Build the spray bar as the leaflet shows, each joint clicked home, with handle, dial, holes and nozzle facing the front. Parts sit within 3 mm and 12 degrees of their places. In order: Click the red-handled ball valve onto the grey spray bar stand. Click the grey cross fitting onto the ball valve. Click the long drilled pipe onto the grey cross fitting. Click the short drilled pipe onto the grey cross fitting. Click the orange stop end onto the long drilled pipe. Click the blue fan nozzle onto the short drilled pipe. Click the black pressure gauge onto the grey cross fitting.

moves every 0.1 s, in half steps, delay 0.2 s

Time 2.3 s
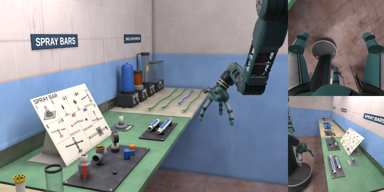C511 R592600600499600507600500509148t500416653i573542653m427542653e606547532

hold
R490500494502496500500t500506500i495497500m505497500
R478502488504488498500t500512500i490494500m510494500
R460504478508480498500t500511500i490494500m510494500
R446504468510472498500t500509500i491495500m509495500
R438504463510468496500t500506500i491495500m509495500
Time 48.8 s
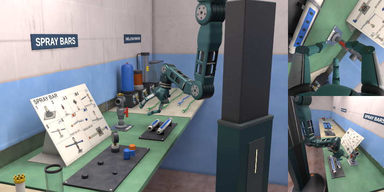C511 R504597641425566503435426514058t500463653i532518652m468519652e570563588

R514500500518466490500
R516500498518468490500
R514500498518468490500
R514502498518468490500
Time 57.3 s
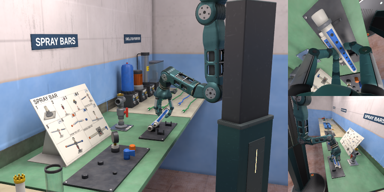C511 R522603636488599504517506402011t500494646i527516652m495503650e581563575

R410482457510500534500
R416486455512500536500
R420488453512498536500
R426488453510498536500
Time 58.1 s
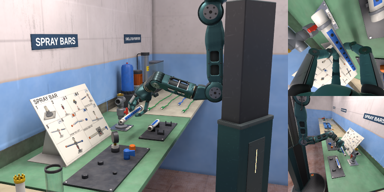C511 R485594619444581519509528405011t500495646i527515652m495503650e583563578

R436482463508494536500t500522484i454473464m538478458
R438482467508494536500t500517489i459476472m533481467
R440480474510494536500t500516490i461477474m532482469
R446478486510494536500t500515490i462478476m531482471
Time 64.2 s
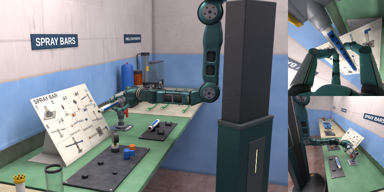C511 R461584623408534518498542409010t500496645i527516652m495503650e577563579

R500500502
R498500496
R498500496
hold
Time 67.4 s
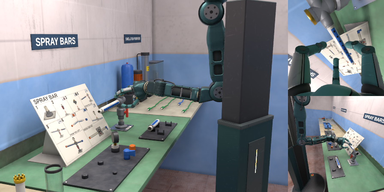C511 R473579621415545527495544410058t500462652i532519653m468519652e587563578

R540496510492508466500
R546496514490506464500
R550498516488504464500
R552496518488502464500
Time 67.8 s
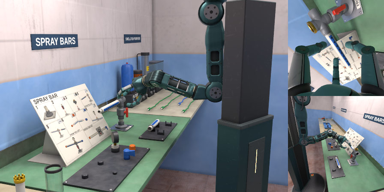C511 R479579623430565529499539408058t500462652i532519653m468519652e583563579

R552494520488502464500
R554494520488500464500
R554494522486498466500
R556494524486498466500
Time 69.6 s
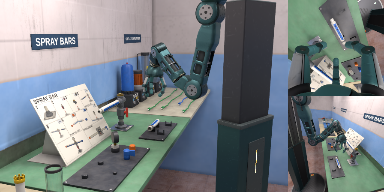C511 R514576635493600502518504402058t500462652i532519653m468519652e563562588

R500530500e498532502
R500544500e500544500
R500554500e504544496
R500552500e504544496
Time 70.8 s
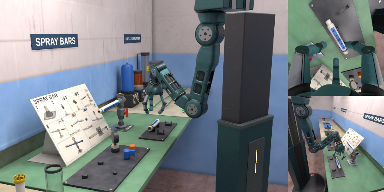C511 R514600635493600502518504402058t500462652i532519653m468519652e564584588

R500500500
hold
hold
R498518500
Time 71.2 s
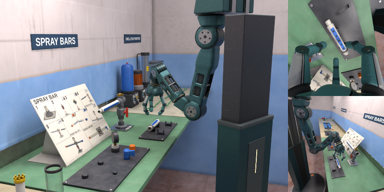C511 R514600635493600502518504402058t500462652i532519653m468519652e563587589

R496536500500500498500
R496544500
R498544502
R498540502
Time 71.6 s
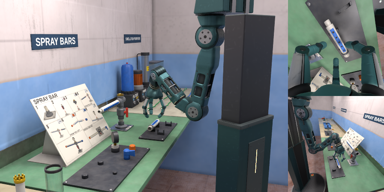C511 R514605635494600502518503402058t500462652i532519653m468519652e564587587

R498538500
R498534500
R498530500
R498518500
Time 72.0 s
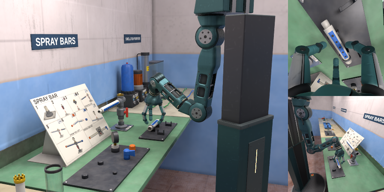C511 R513614635494600502518503402058t500462652i532519653m468519652e568588585

R500506502
hold
R500500500t500502500i499499500m501499500
Rt500506499i493496498m507496499
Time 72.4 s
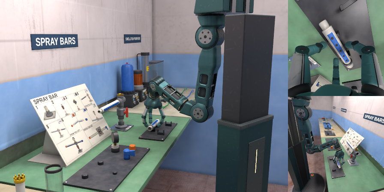C511 R513617636494600502518503402058t500462652i532519653m468519652e570588584

Rt500501500i499499500m501499500
Rt500507498i491495497m509495497
Rt500501501i500500501m501500501
Rt500504501i497498501m503499501
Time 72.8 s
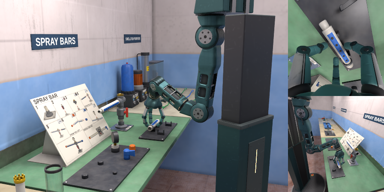C511 R513617636494600502518503402050t500466652i529517652m471517652e570588584

Rt500503501i503501501m502499501
Rt500505500m504498500
Rt500506500m504498500
Rt500505500m504498500
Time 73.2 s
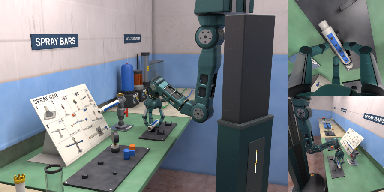C511 R513617636494600502518503402043t500471653i527516652m475514652e570588584

Rt500505500m504498500
Rt500505500m504498500
Rt500505500m504498500
Rt500505500m504498500
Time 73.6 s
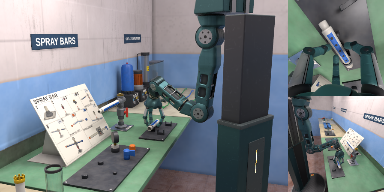C511 R513617636494600502518503402036t500478653i529517652m480512652e570588584

Rt500505500m504498500
Rt500505500m504498500
Rt500505500m504498500
Rt500505500m504498500
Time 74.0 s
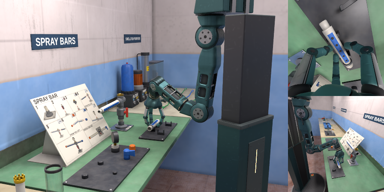C511 R513617636494600502518503402029t500484653i529517652m484509652e570588584

Rt500506500m504498500
Rt500506499m504498500
Rt500507499m504498500
Rm504497500
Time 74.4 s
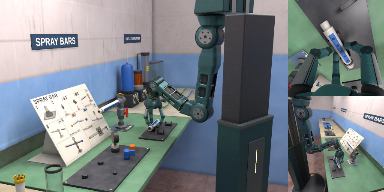C511 R513617636494600502518504402022t500489653i529517652m488507652e570588584

Rm505497500
Rm505497500
Rt500512494i488493496m513493492
Rt500527482i469482484m529483474
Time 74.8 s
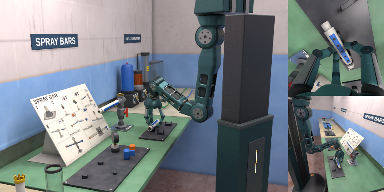C511 R513617636493600503518504402018t500492654i530517652m492505654e569588584

Rt500537469i455474467m540477453
Rt500538467i454473464m541477451
hold
hold
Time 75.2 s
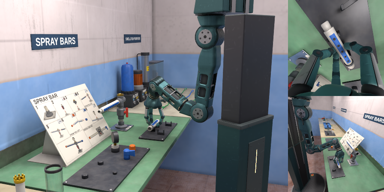C511 R513617636494600502518504402012t500495652i527516651m495503651e569588584

R504476498
R502454500
R496448514502500508500
R486452530504500516500t500533473i459477471m536479460
R478464550508498524500t500528479i465480478m531482469
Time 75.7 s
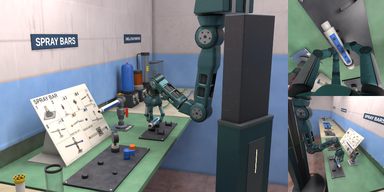C511 R513612636494600502518504402011t500495652i527516651m495503651e568588585

R473476562512498532500i466480479m531482470
R471480568512498536500t500530478i463479477m533481468
R471480566512498538500t500533474i460477472m536479462
R471478566514498538500t500536470i456475467m539478456
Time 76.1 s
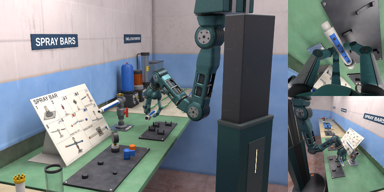C511 R508604646477597508517512402012t500495652i527516652m495503651e566588588

R471476566514500538500t500537468i455474464m540477452
R471476566512500536500
R473478566512498536500
R473478564514498538500
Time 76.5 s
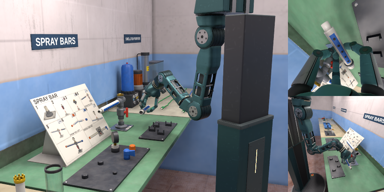C511 R501599660451586516514525404011t500495652i527516651m495503651e567587590

R474476560514500538500
R474474554512502538500
R472472550512502538500
R470472544512502536500
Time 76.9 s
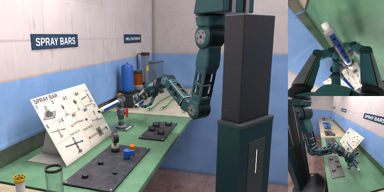C511 R494594674430568522506537407011t500495652i527516651m495503651e567587593

R468474536512502536500
R466476516510502532500t500535470i457475467m538478456
R466480496506502526500t500531476i462478475m534480465
R472488476504500516500t500528479i466480479m531482470
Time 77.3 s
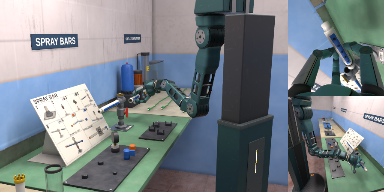C511 R487587684415544528494545411011t500495652i527516651m495503651e566586596

R482494466
R492496476t500528480
hold
hold
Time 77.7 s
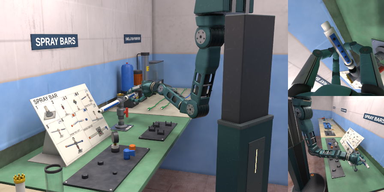C511 R481584681410532530488547412012t500495652i527516652m495503651e566587594

hold
hold
R496502490502504500500
R494502482502506500500
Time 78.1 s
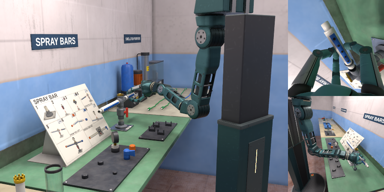C511 R481584680410532530488547412012t500495652i527516652m495503651e567587593

R496498484502504500500
hold
hold
hold
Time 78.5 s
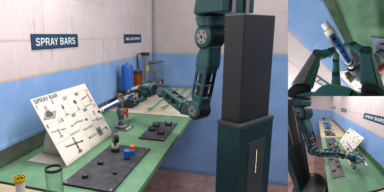C511 R480584677411532533485548413012t500495652i527516652m495503651e567587591

hold
R498500494
R496500490
R496500488
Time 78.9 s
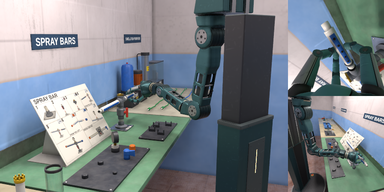C511 R480584677411532533485548413012t500495652i527516652m495503651e567587591

R496500490
R496500488
R496500488
R498500492
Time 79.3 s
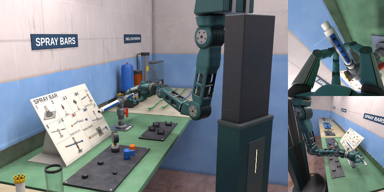C511 R480584675411532533485548413012t500495652i527516652m495503651e568587590

hold
hold
hold
R496500488
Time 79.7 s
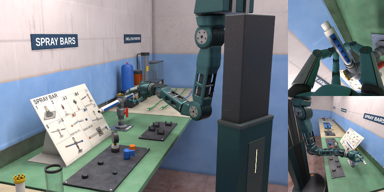C511 R479584674411532533485548413012t500495652i527516652m495503651e568588589

R492500478
R490500474
R490500474500500500500t500530478i463479477m533481468
R492502474t500533474i460477472m536479462
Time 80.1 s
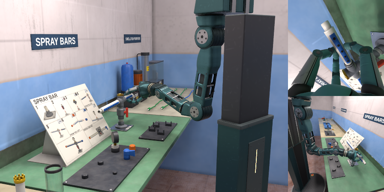C511 R478584672411532533485548414012t500494652i527516652m495503651e569588588

Rt500536470i456475467m538478456
R492502476t500537468i455474464m539477453
hold
hold
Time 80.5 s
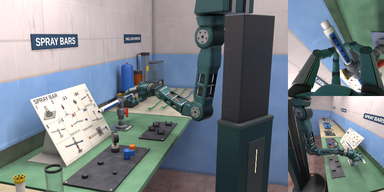C511 R478584671412532534484549414011t500495652i527516651m495503651e569588587

R496502484
R498500492
R500500498
R504500504
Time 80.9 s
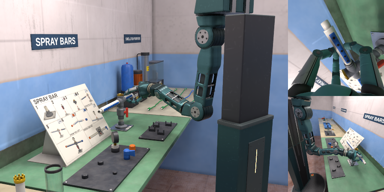C511 R478584671411532534485549414011t500495652i527516651m495503651e569588587

R502500504
hold
R504500502
hold
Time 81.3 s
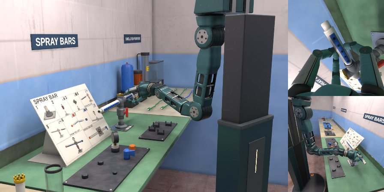C511 R478584672411532533485548414011t500495652i527516651m495503651e568588588

hold
R502500502
R502502500t500529478i463479476m533481467
Rt500511494i486492495m513492491
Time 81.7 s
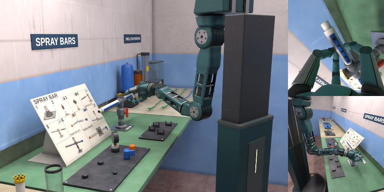C511 R478584672411532533485548413011t500495652i527516651m495503651e568588588

R500502500t500499500i500500501m500500501
R500502500500498498500t500499500i501500500m499500500
R500502500t500499499i501500499m499500499
R500502502498500500500t500499499i501500499m499501499
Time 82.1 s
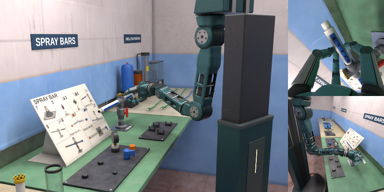C511 R478584672411532533485548414015t500493653i529517652m493504652e568588588

Rt500493500i504502500m494503500
Rt500485499i506503500m488507500
Rt500484499m486508500
Rt500491500i501501501m492505501
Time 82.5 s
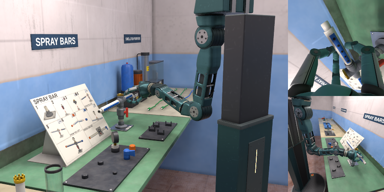C511 R478584672411532532486547413024t500488652i532518652m490506652e568588588

Rt500499501i498499501m498501501
Ri496498501
Ri496498500
Rt500501500i496498500
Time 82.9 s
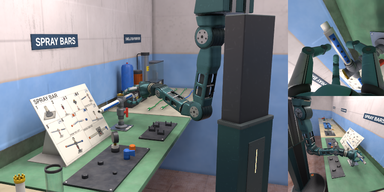C511 R478584672411532532486547413040t500477652i534519653m480512652e568588588

Ri496498500
Ri496497500
Ri496497500
Ri496498499
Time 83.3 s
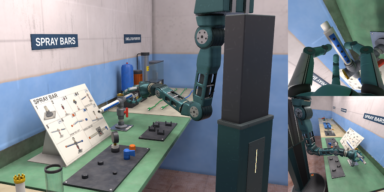C511 R478584672411532532486547413035t500478652i529517653m481511652e568588588

Ri496498499
Ri496497499
Ri495497499
hold
Ri495497499
Ri494497499
hold
hold
Ri494496498
hold
Ri493496497
hold
Ri493496497
Ri493496497
Ri492496497
hold
hold
hold
Ri491495497
hold
hold
hold
Ri490494497
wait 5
Ri489494497
hold
hold
Ri489494496
R502496498t500495500i493496496m496502500
R514492494t500490500i499500497m491505500
R532486488t500486500i506503497m487507500
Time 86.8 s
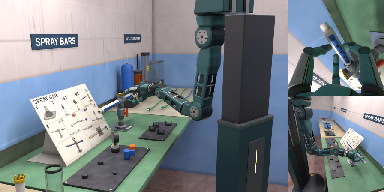C511 R478584672411532532486547413032t500478652i526515653m481511652e569588588

R548484482i506504498
R554486480i508505500
R544486484i506504502
R532490488i503502502
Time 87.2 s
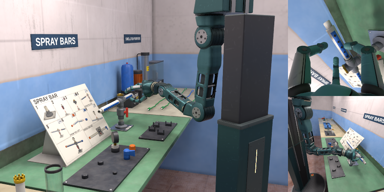C511 R484582670411532532486548413053t500464652i530517650m470517652e572588585

R516496494i500500501
Ri497499500
Ri497498500
hold
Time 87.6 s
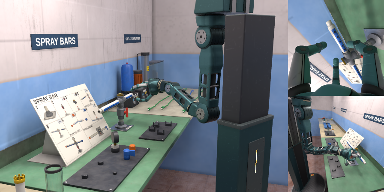C511 R491579667411532532486548413060t500463652i536521652m468519652e575588580

R500500498t500503500m502499500
R492492482500496494500t500505500i496498500m504498500
R484484462500492486500i496498500m504498500
R476476440500488480500t500504500i496498500m504498500
R467472422500486474500i496498500m503498500
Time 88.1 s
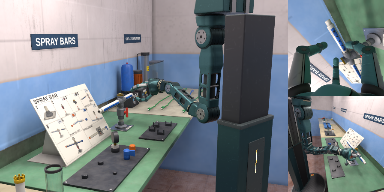C511 R491579665411534531488548413055t500466652i532519652m469518652e575588580

R463474412498486472500t500504499i495497499m506497499
R461480406498486472500t500515495i482490493m518489493
R461490404498486470500t500502499i497498499m503498499
R465502404496486470500t500495502i504502502m495503502
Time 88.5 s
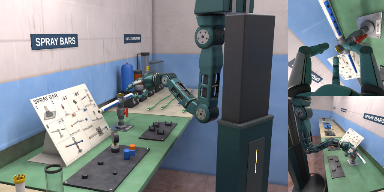C511 R485574650416549523504548412044t500470652i527516652m474515652e574588581

R471516402496486472500
R479530402496488474500
R489536404496488474500
R499538404496488476500
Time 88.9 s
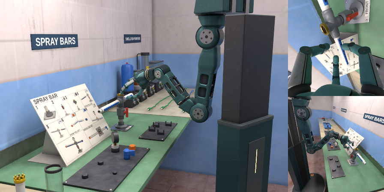C511 R478574628427567514522544413040t500471652i525514652m476514652e568588583

R505538404496488478500
R511540406496488478500
R515540406496488478500
R521538408496490480500
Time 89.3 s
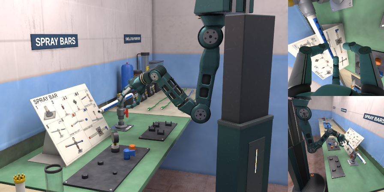C511 R477583607439579507536536414043t500470653i526515652m474515653e567588581

R525538408496490482500
R531538410498488482500
R535538410498488484500
R537538412496488484500
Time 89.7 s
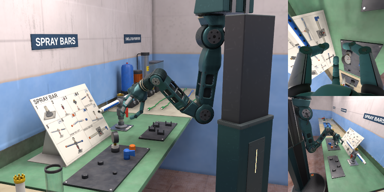C511 R482592587451587501547528417043t500470653i526515652m474515653e569588579

R537534418496488484500
R535530428498490486500
R530524444498492490500
R522516460498494492500
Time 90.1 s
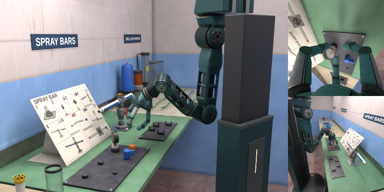C511 R490600568461592496557521421043t500470653i526515652m474515653e572588578

R510508480498496496500
hold
hold
hold
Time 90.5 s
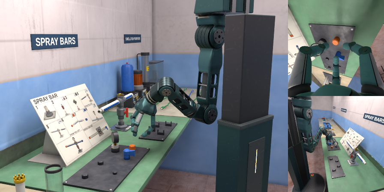C511 R495603559467594494562517423043t500470653i526515652m474515653e572588578

R494516500
R488532498
R486538498
R486538498
